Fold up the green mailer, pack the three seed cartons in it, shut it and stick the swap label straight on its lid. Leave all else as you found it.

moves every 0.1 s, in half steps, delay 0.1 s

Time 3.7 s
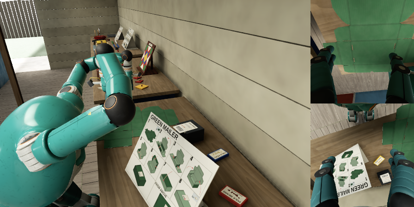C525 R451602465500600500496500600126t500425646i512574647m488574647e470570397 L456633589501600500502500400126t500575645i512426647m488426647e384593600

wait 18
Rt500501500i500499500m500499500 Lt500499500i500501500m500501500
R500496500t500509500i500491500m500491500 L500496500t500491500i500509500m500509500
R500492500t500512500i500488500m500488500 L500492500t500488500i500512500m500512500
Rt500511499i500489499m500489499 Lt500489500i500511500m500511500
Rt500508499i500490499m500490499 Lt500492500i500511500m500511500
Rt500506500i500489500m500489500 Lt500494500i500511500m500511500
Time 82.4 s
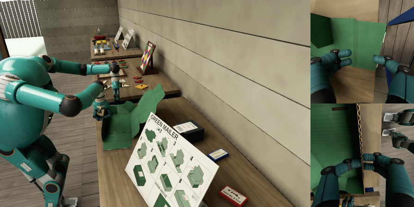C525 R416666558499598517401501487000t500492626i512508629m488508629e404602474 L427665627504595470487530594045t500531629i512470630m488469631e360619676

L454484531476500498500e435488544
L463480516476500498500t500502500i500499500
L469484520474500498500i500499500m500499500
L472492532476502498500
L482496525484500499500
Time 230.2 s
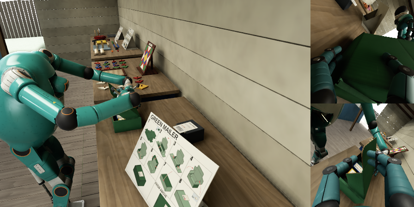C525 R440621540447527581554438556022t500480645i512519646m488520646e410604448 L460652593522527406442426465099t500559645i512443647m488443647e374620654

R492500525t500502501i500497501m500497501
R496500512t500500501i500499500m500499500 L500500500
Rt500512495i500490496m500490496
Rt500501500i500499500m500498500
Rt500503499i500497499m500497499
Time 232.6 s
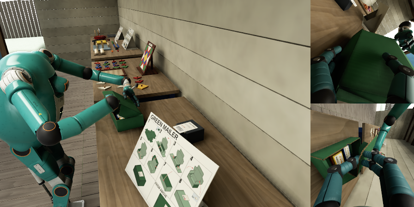C525 R433633544482539590476409535000t500490644i512509644m488504643e394613435 L458652593524527407441428463098t500558646i512443647m488442647e371621656

R506530503514502431500e455540491 L499500496500498500500
R510528503516502432500e454548499
R514526504516502432500e452558511
R516524502516502436500e453562519 L500500500
R512514502508502459500
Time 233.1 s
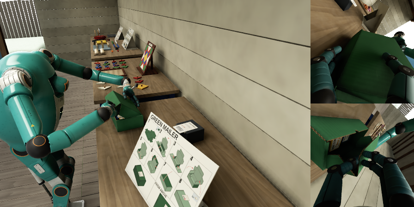C525 R435640545504528596427435522000t500490644i512509644m488504643e381627435 L458652593525528407441428463099t500558646i512443647m488442647e371621657

hold
hold
hold
R502494498493496517500t500521487i500483492m500494498
R504488499489490537500t500515492i500488496m500497500
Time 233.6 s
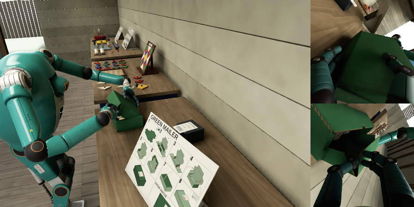C525 R436642545508523597417448519000t500490644i512510645m488505643e377632437 L458652593525527407441428463099t500559646i512443647m488443647e371621657

R506486499486490542500t500505498i500496499m500499500 Lm500500499
R504488499484492542500t500499500i500501500m500501500
R500486498484496540500t500497500i500503500m500501499
R498486500484498540500t500499500i500500499m500499500 Lm500500501
R496484499484500542500t500499500i500501500m500500499e534460501 Lm500500501
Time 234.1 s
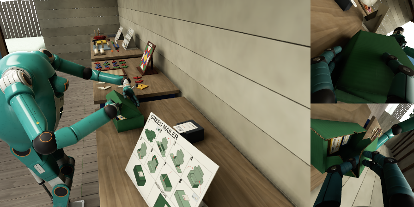C525 R437638544490534594439424521003t500488644i512511645m488507643e389622437 L458652593525527407441428463098t500558646i512443647m488443646e371621657

R496484499483500544500t500496500i500504500m500503500e534460503
R498482500483500546500t500493501i500508501m500510502
R499478496485500548500i500506501m500511503
R511482469489500537500t500494501i500506501m500513503
R518488444491498517500t500497501i500502501m500505502
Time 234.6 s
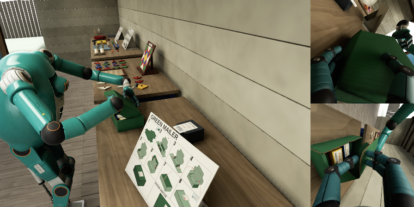C525 R435634544474540588475409534016t500482645i512517645m488515645e398613439 L458652593525527407442428463099t500559645i512443647m488443647e371621657

R501490454489482494500
R477490478483464475500t500501500i500499500m500498500e523464505
R460490498481452465500t500504499i500498500e532460515
R455492505480448459500t500503500i500498500m500497500
R456494510478448456500t500505498i500496499m500496499
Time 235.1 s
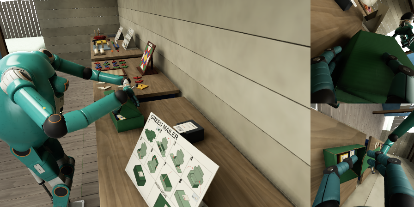C525 R433631535460554574460417539021t500481645i512519646m488519646e402605439 L458652593525527407441428463099t500559645i512443647m488443647e371621657

R456492512478448456500t500502500i500498500m500498500
R460492512478448456500t500503499i500498499m500498499
R463492517478448456500t500509497i500493498m500493498
R463494531476450456500t500500501i500500501m500499500
R459496544476450458500t500505498i500496499m500495499
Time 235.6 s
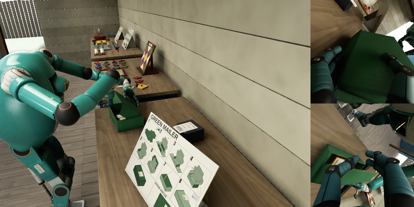C525 R422630537461583540416451521010t500487644i512514645m488515645e412597448 L458652593525527407441428463099t500559645i512443647m488443647e371621657

R461496557478448458500t500497502i500501501m500501501
R464498565478448458500t500501500i500498500m500499500e547464608
R467502576480450459500t500497502i500500501m500500501
R469504584482454461500t500502500i500498500m500498500e529458630
R473508585488468474500t500499501i500500501m500500501e517466618
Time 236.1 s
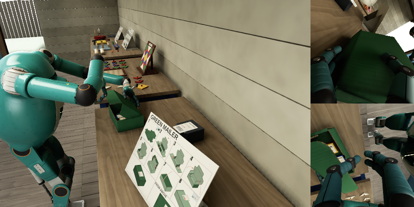C525 R412629552488599507402489481007t500488644i512512646m488512646e424588475 L458652593525527407441428463099t500559645i512443647m488443647e371621657

R480510578494484487500t500503499i500497499m500498499
R487510561499494496500t500498501i500501501m500501501
R494506544t500499501m500500501 Lt500499500
R498504524i500501501
hold
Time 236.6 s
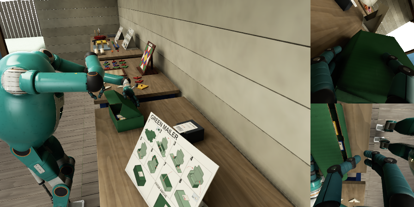C525 R408632571500600499406500466007t500487645i512512647m488512646e426584499 L458652593525527407441428463099t500559645i512443647m488443647e371621657

hold
hold
R512516500500496500500 L492502511500488500500
R524532504500494500500 L485502518500476500500e449502541
R518542503500496500500 L485502516500482500500e461500533
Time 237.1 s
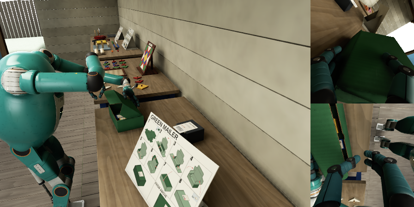C525 R409633572500600500406500465007t500487646i512512647m488512647e426584499 L458652594528527408443428461098t500558645i512443647m488443647e369621658

R508544501t500499500
R508546501503500494500
R512542504506500487500t500497501
R517540507507500483500
R521540507507500483500
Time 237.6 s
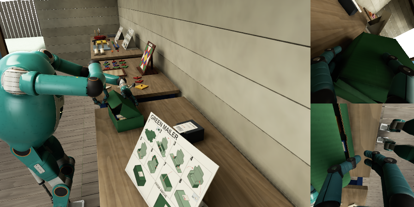C525 R412644572505600502407506463006t500488645i512512647m488512647e425590498 L456652596535528411446428457099t500559645i512443647m488443647e364621662

R525536510506500485500 Lm500500499
R525532510506500487500
R525526510503500490500t500497501
R523522507
R518514505497500506500t500498500 L500500500500500498500
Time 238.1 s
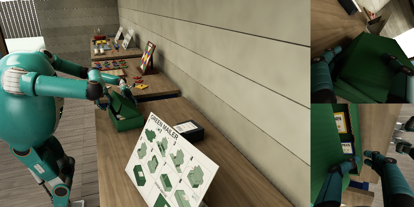C525 R418653575519598507409520464008t500487646i512512647m488512647e424594497 L456652596535528410446428457098t500558645i512443647m488443646e364621662

R508506501494500513500 L498502498501502494500m500501501
R498498500493500521500 L496504497503502492500
R492494499490500527500 L494506497503502490500i500499500m500502501
R494496499490500527500t500499500 L494508497506504487500i500500499
R496500499493500523500 L493510495506506485500i500499499m500501500
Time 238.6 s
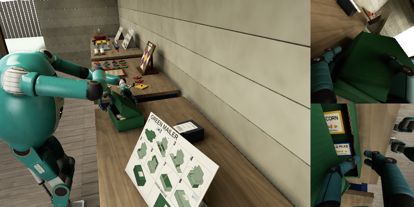C525 R419654575507600502407507463008t500486646i512512647m488512647e424595499 L456652596536527411442432456098t500558645i512443647m488442646e363622662

R496506499493500519500t500499500 L491512495506506485500t500495500i500502500m500504500
R496508499493500517500 L488514496506506485500t500494501i500503501m500505501
R496508499494500515500 L488516496506506485500t500493501i500504501m500505501
R496506499496500516500 L488518496509506483500i500504501
R496506499496500514500 L488518496509508483500i500502500
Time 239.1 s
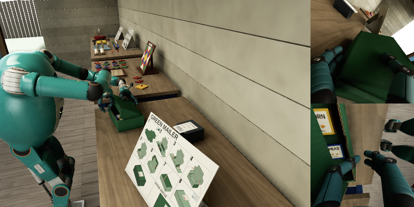C525 R417657574490599495408489463007t500487645i512512647m488512647e423597501 L455653595536527411432441455093t500556646i512445647m488446647e362624662

R498506500497500510500 L488522496509508481500
R502506502497502508500 L488526498509508481500t500495500i500501500m500503500
R502504502497502506500 L486528498511508481500t500495500i500502500m500504500
R502502502t500497501 L486528500510508485500t500495500
R502500502499500504500 Lt500495500i500503500m500503500
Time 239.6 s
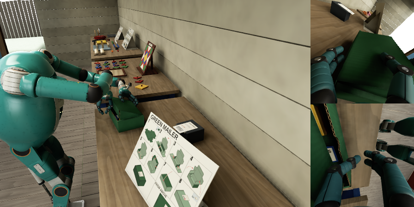C525 R414660573483598493409481464006t500488645i512512647m488512647e422600502 L454653594536526411423454455088t500553646i512448647m488449647e361626661

R506496503t500496501 L490526502507504495500i500503500
Lt500497500i500501500m500501500
Lt500499500i500499500m500499500
Li500498500
R508488503500500498500 Lt500500499i500497499m500498500
R505470497509496479500 L488524502505502495500
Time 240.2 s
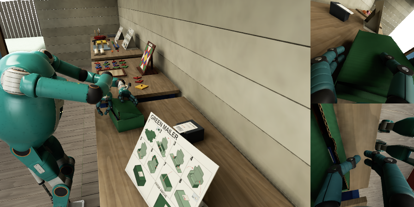C525 R413661573481598492409480464007t500487646i512512647m488512647e422600502 L454654594536526411422456455086t500553646i512450647m488449647e361626661

R505446491515494464500 L486524500t500501500
R515420492512496471500t500496500 L484520498505500495500i500499500
R532406501 L484520498503498494500i500499500m500500501
R559430511t500501500 Lm500499500
R585468515
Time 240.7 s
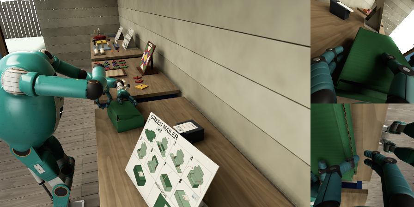C525 R417646572501600500408501461011t500484646i512512647m488512647e425591497 L452656594538528412421460453092t500556645i512447647m488447647e358627662

R576514507t500503500 Lm500501500
R553548500 L498506500
R525558496 Lt500497500
R508548497
R500538498 Lt500499500
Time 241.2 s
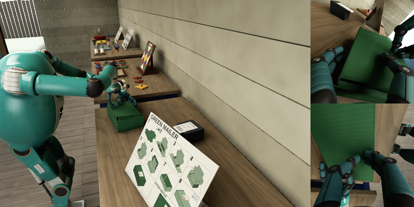C525 R433650573500600500408499460007t500487646i512512647m488512647e425591498 L452657594538528412421460453091t500555646i512447647m488446647e358627662

R496528499 Lt500501500
R496518499i500501500 Lt500501500
hold
Lm500501500
hold
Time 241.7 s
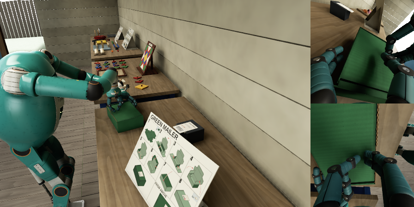C525 R433656573500600500408500460007t500487646i512512647m488512647e424595498 L452657594538527412421461453090t500554646i512447647m488446647e358627662

R498498500e502492498 L497500504500502500500
R495474493500498500500t500499500 L488488525507508497500m500501500
R494446487m500501500 L481474550515516492500t500496500i500504500
R507426477503514494500 L476460565526528488500t500488500i500511500e509440536
R527424468508534489500t500499500i500501500m500502500 L476458565533540483500t500494500i500505500m500505500e526430530
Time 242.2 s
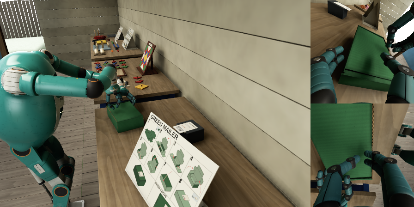C525 R432648571501600500408501461008t500486646i512512647m488512647e425591496 L449653601532533411415468458087t500552646i512449647m488447647e357624665

R548438465513556482500 L484460554537546481500t500501500i500502500m500504500
R561460469515574478500t500498500i500502500m500502500 L488466543541548480500t500496500i500508500m500511500
R567470471520580475500t500499500 L492466537541546480500t500493500i500512500m500512500
R569476472522580473500t500498500i500502500m500502500 L495470534541546480500t500491500i500512500m500512500
R569482468526580474500 L499472534541546482500t500492500i500512500m500512500
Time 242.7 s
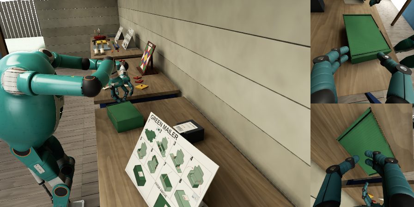C525 R448634562524597508405522522012t500485646i512514647m488514647e426584484 L444644614505562421401495490065t500543646i512462647m488459647e366606669

R570484462532578474500t500498500i500502500m500502500 L503472535543548480500t500489500i500512500m500512500
R567488459534576473500 L505476533541546480500t500488500i500512500m500512500
R565490459537576471500t500498500i500502500m500502500 L506476529541546480500t500488500i500512500m500512500
R563492459541574472500 L506478527541546482500t500488500i500512500m500512500
R563498455543572470500i500502500 L508478525541548482500t500487500i500507500m500512500
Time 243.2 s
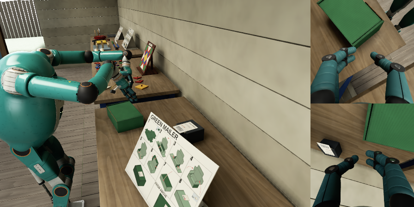C525 R467630552554584508452523585017t500482646i512517647m488517647e424588474 L444637623491588453407509535032t500527646i512479647m488477647e376593666

R562504452545568468500i500501500 L511482524541548480500t500488500i500506500m500505500e520456489
R560510450548564465500t500499500i500501500m500501500 L511486520539548480500t500494500i500504500m500505500
R556516448552560463500 L513488518539546480500t500496499i500504499m500504499
R552520447556554462500t500499500i500501500m500502500 L514492514537542481500t500491496i500508497m500509497
R553526443562548461500 L511494508524526489500t500497499i500502499m500501499
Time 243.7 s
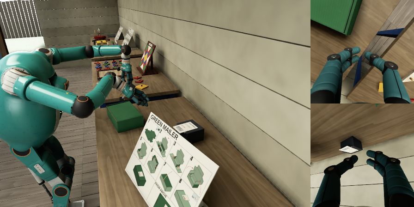C525 R482631540577563502507489599020t500481646i512518647m488518647e419600466 L447634629496599489430505571011t500514646i512487647m488486647e381583663

R551530441566544461500 L504498503508510497500t500495498i500504499m500503499
R545538440570536462500e448576468 L500500500t500504502i500497502m500498502
R539546441573528458500e440578471
R539554439575520457500e433582478 Li500497501
R541562439575512458500e430582492
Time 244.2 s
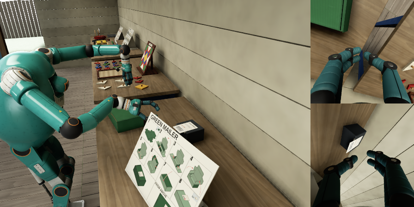C525 R497641522596528499523422558021t500480646i512519647m488519647e407620458 L448633631500600500439500579007t500512645i512489647m488488647e381581663

R541568443572502466500e439572501
R540566451565494473500e454556511
R532560462549490483500
R524544475534488489500
R512524486519492495500
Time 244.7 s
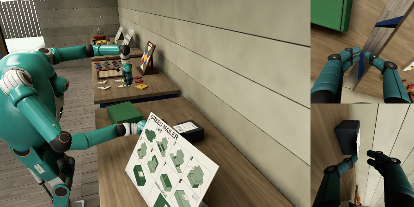C525 R507657510600502509502400506021t500480646i512519647m488519647e393637458 L448633631500600500439500579008t500513645i512488647m488488647e381581663

R503510496
hold
hold
R532506503
R562510505t500501500i500499500m500499500
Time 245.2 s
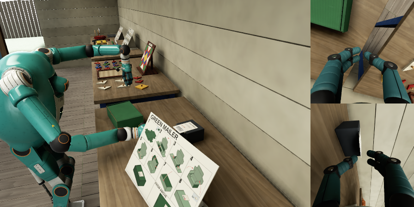C525 R508659509599500511500400500021t500480646i512519647m488519647e391639460 L448633631500600500439500579008t500513645i512488647m488488647e381581663

R566506508500502500500
R552504506t500503500i500497500m500496500
R536502503t500505498i500496499m500496499
R522500501t500502500i500498500m500497500
R510502501m500499500
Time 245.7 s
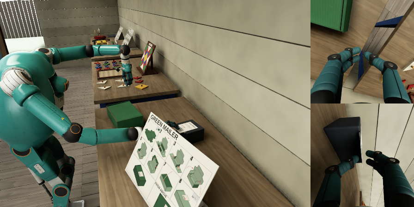C525 R522660510599500511500400500014t500484645i512516646m488516647e401634472 L448633631500600500439500579008t500513645i512488647m488488647e381581663

R504500501
hold
Rt500505500i500496500m500495500
Ri500495500
Rt500506500i500495500m500494500
Rt500506500i500494500m500494500
